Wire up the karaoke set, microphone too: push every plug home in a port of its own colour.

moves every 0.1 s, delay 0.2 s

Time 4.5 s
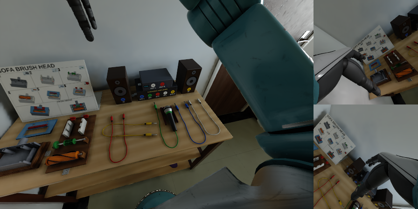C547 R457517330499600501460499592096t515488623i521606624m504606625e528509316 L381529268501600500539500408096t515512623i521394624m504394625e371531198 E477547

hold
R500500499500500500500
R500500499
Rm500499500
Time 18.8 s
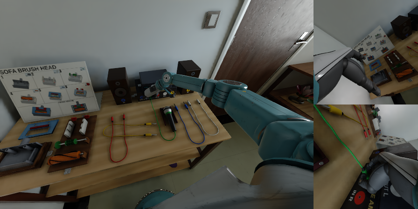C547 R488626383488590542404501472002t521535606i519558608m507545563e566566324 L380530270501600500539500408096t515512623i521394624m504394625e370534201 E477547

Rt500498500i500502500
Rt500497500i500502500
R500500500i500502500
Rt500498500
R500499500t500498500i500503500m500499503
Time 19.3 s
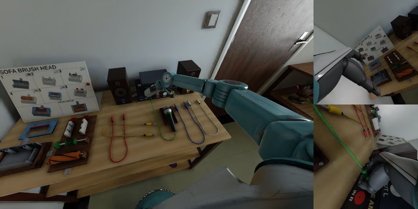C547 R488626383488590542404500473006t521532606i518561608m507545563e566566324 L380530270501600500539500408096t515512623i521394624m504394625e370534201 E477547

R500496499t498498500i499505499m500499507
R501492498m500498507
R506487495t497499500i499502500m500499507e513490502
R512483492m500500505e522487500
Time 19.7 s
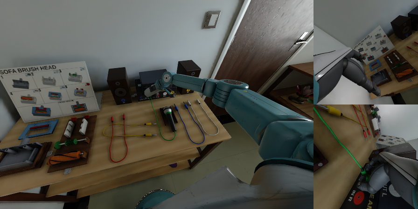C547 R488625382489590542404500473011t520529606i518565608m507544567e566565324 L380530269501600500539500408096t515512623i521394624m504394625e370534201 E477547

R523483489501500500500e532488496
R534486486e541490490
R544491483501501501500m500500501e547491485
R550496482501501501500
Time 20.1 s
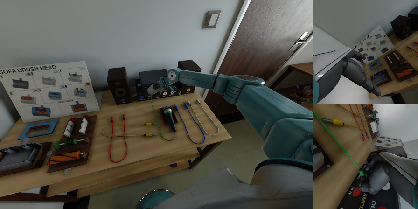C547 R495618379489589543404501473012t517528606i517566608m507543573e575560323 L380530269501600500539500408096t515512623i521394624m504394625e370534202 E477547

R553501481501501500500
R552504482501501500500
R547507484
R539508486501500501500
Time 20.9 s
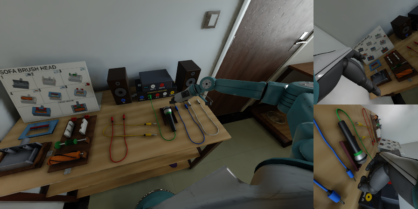C547 R532620366488588547403500475012t517528606i517566608m507543574e608555306 L380530269501600500539500408096t515512623i521394624m504394625e370534201 E477547

hold
hold
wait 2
R500508499
R499517498500499500500
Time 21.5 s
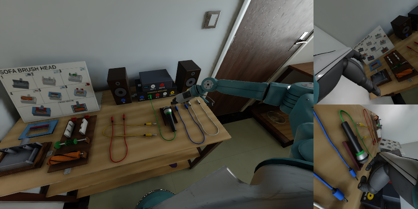C547 R533620365488588546403500475012t517528606i517566608m507543574e610555304 L380530269501600500539500408096t515512623i521394624m504394625e370534201 E477547

R499525498
R499527498500499500500
R500522498
R500515499
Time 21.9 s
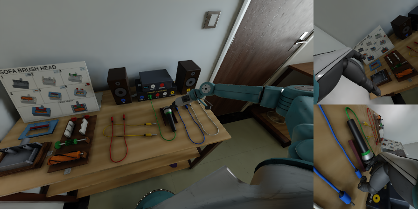C547 R533628365488588546403500474012t517528606i517566608m507543574e608557305 L380530270501600500539500408096t515512623i521394624m504394625e370534201 E477547

hold
Rt500505500i500496500
hold
Ri500496500
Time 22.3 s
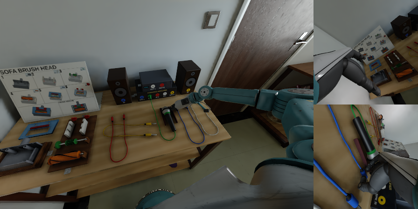C547 R532632365486588546403499474011t517528606i517565607m507543574e607560305 L380530270501600500539500408096t515512623i521394624m504394625e370534202 E477547

Ri500496501
R502507500t500501500i500496501
Rt500502500i500496500
Rt500502500i500495500
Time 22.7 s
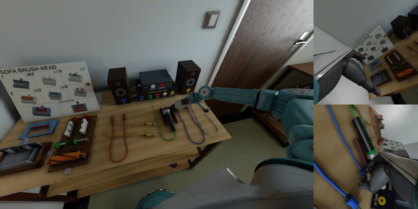C547 R532632365486588546404498474004t517533606i518562608m507543574e607560305 L380530270501600500539500408096t515512623i521394624m504394625e370534202 E477547

Rt500503500i501495500
hold
Rt500502500i501494500
Rt500502500
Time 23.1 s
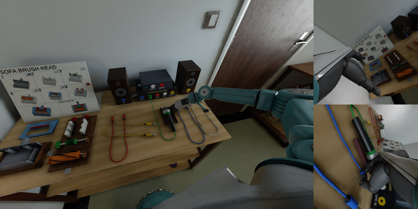C547 R532632365486588546404498474001t517536606i518560609m507543574e607561306 L380530270501600500539500408096t515512623i521394624m504394625e370534202 E477547

Rt500498500i500498499
Rt501502497i501495496m500500499
Rt501506495i502491494m500500497
Rt501511494i502488494
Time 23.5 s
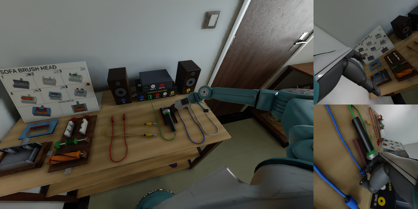C547 R532632365486588546404498474001t517536607i518559609m507543574e607560306 L380530270501600500539500408096t515512623i521394624m504394625e370534202 E477547

Rm500500497
Rm500500497
Rm500500497
R501507500500499498500m500500497
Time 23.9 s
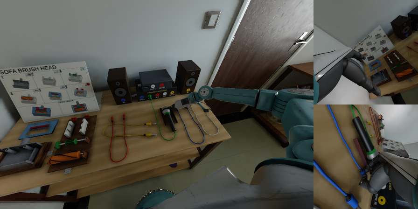C547 R532632365486588546403499474001t518535606i518558608m507543570e607560305 L380530270501600500539500408096t515512623i521394624m504394625e370534202 E477547

Rm500500497
hold
R501506499t501506497i501494497m500500499
Rt500500499i500500499m500500502
R501505500t500499500i500501500m500500502
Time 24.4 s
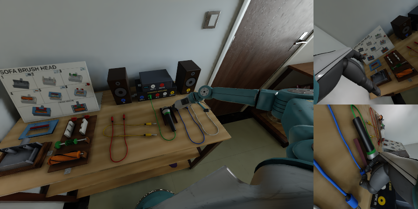C547 R532632365486588546404499473001t518535606i518558608m507543566e607560306 L380530270501600500539500408096t515512623i521394624m504394625e370534202 E477547

Rt500498500i500502500e499497502
R501502499t500497501i499503501
R500498499t500497500i499505501
R499491499t500495501i499509501m500500502
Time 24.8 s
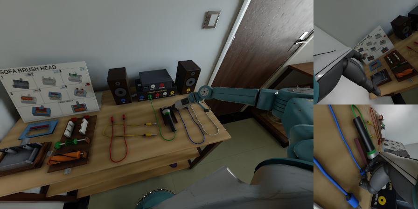C547 R533632365487588546404499473002t518533606i518558607m507543568e607560306 L380530269501600500539500408096t515512623i521394624m504394625e370534202 E477547

R499483500t500496500i499509501m500500504
R500479500i500504500m499500505
R500478500
R500481500i500499500m500500502
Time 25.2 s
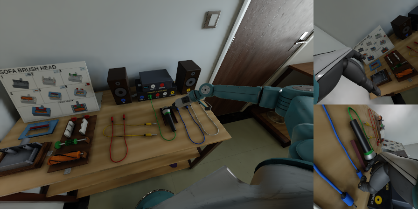C547 R533628364487588546404500473012t518528607i517567608m507543571e608558305 L380530269501600500539500408096t515512623i521394624m504394625e370534202 E477547

R500486500m500500501
R500492500
hold
hold
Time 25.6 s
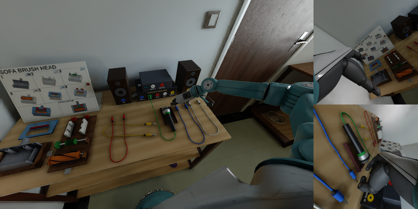C547 R533620364487588546404500473012t518528606i517567608m506543573e610555304 L380530269501600500539500408096t515512623i521394624m504394625e370534201 E477547

hold
R501509501
R501519501
R501527501
R501528501
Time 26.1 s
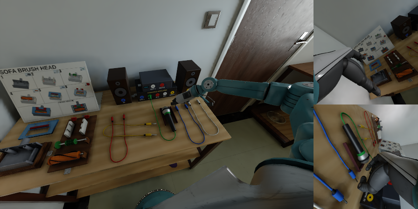C547 R533621364487588546404500473012t518528606i517567608m506543574e610555305 L380530269501600500539500408096t515512623i521394624m504394625e370534202 E477547

R501523500
R500515500
R500508500
Rt500505500i500496501
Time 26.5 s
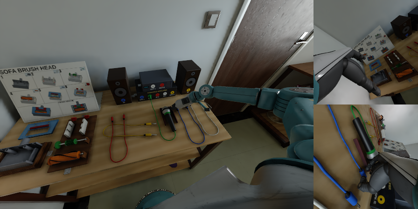C547 R533632365487588546404500473012t518528606i517566608m506543574e607560305 L380530269501600500539500408096t515512623i521394624m504394625e370534201 E477547

hold
hold
Rt500502500i501496501
Ri501495500
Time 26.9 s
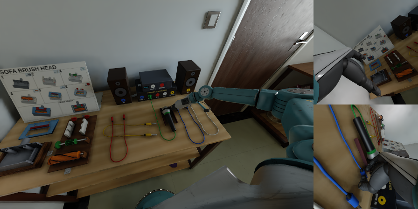C547 R533632365486588546404499473008t518531607i518564607m506543574e607560306 L380530270501600500539500408096t515512623i521394624m504394625e370534202 E477547

Rt500502500
Rt500502500i501495500
Rt500503500i501495500
hold
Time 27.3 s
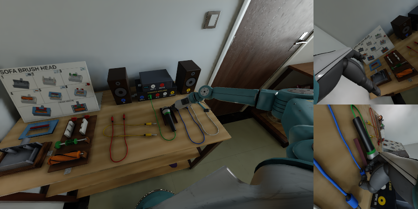C547 R532632365486588546404498473004t518533607i518562608m506543574e607560306 L380530270501600500539500408096t515512623i521394624m504394625e370534202 E477547

Rt500502500i501494500
R504508500500499498500t500502500
Rt500500499i500498499
Rt501506496i501495496m500500498
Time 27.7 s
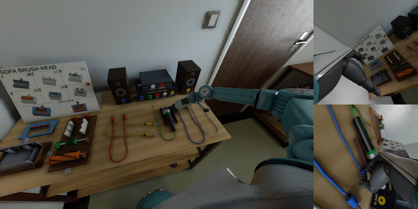C547 R533632365486588546404499473001t517535607i518559608m506543574e607560306 L380530270501600500539500408096t515512623i521394624m504394625e370534202 E477547

Rt502510493i502491493m500500497
Rt502512493i502490494m500500497
Rt502513493m500500497
Rm500500497
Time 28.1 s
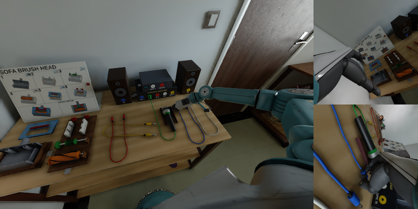C547 R533633365486587546404499473002t517533607i518558608m506543572e607561305 L380530269501600500539500408096t515512623i521394624m504394625e370534202 E477547

Rm500500497
Rm500500497
R500500500500500500500
Ri502490495m500500497
hold
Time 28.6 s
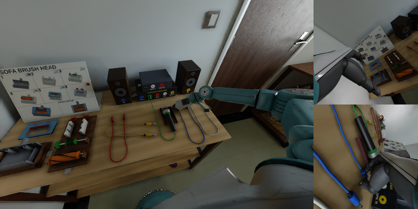C547 R533633365486587546404499472002t517533607i518558607m506543567e607561305 L380530269501600500539500408096t515512623i521394624m504394625e370534202 E477547

hold
Rt501508496i501494497
Rt500501499i500499499m500500501
Rt500499500i500501500
Rt500498500i500502500
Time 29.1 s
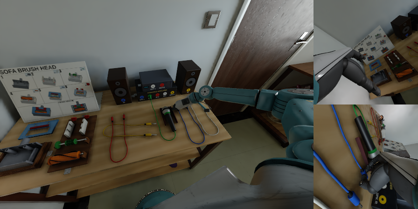C547 R533633365486587546404499473002t518533607i518558608m506543564e607561305 L380530269501600500539500408096t515512623i521394624m504394625e370534201 E477547

Rt500497500i500503500
Rt500497500i499504500
Rt500497500i499505500
Ri499505501
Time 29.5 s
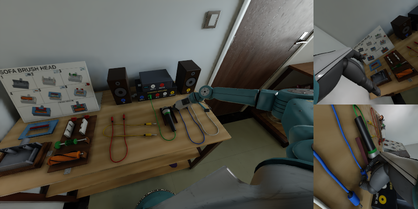C547 R533633365486587546404499472005t518532607i518559607m506543565e607560305 L380530269501600500539500408096t515512623i521394624m504394625e370534201 E477547

R499501500i499505501
Ri499505501
R498502500i499505501
R498505499i499505502
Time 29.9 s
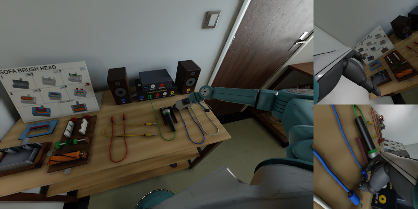C547 R534633365486587546404499473009t518529607i518561606m506543565e607560305 L380530269501600500539500408096t515512623i521394624m504394625e370534201 E477547

R498507498500500499500
Rt500505499i500499502m500500509
Ri500498502
Rt500505500i500497502
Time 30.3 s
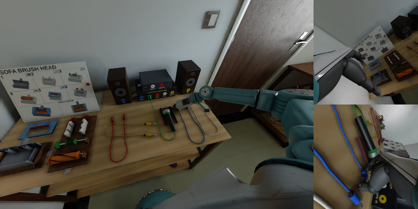C547 R534633365486587547404499473009t518529607i518562606m506543565e607561305 L380530270501600500539500408096t515512623i521394624m504394625e370534202 E477547

Rt500503500i500497501
Rt500502498i500499499m500501500
Rt501506496i501495497m500500497
Rt502511494i502492495
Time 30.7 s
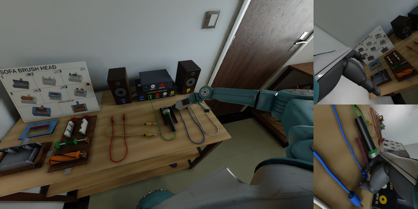C547 R533633365486587546404499473003t517532607i518558608m506543574e607561305 L380530270501600500539500408096t515512623i521394624m504394625e370534202 E477547

Rm500500497
Rt501512494i502490495m500500497
Rm500500497
Rm500500497
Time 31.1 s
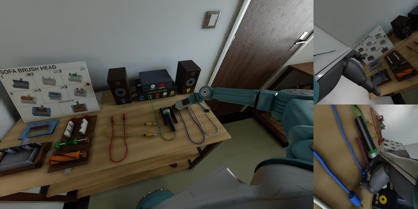C547 R533633365486587546404499473003t518533607i519558607m506543571e607561305 L380530269501600500539500408096t515512623i521394624m504394625e370534202 E477547

hold
Rm500500497
R499504499
R500498500500500500500m500500497
R499490500
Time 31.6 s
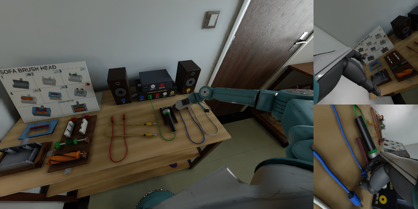C547 R533633365486587547404499473003t518533607i519558607m506543567e607561305 L380530270501600500539500408096t515512623i521394624m504394625e370534202 E477547

R495479501t501511494m500501498
R488471500t501507496i501494497
R478465498t500505497i500496498m500501499
R468464497500500499500m500501499
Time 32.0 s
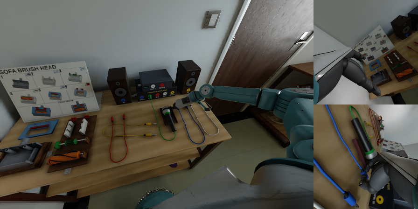C547 R533629365486587546404499473003t518533607i519558607m506544564e608559305 L380530269501600500539500408096t515512623i521394624m504394625e370534201 E477547

R458467497
R451475496499500499500e475497522
R445484495e467500525
R442491495499501500500
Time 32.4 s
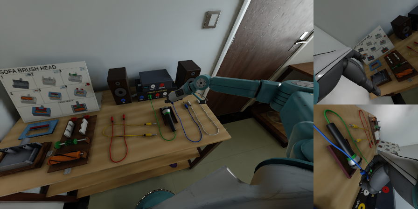C547 R520614364487587547404500473003t518533607i518558608m506545563e604556309 L380530269501600500539500408096t515512623i521394624m504394625e370534202 E477547

R440496495499501500500
R440500494499500500500
R440501494499500500500i501495497
R440503495499500500500t501507497i501494497e448505513
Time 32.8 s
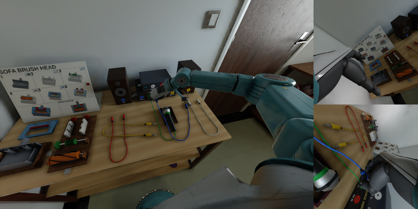C547 R495609362488588545404500473004t518533607i518558608m506545563e588557320 L380529269501600500539500408096t515512623i521394624m504394625e370534202 E477547

R441507495t501508496i502493496e446505509
R445514495499500500500t501509495i502492495e447508504
R450523496t501510494i502491495
R457528498t501512494i501490495
